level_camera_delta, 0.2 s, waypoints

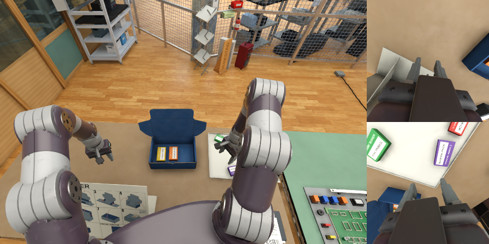R 222 794 426, -10 99 -3, 50 2 -87, 63. L -375 757 392, 1 100 0, 95 -1 32, 36. Base. Camera 913, 0 77 64, 100 0 0

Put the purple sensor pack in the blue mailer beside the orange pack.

R559520483498525501500 L500500500 B500500500
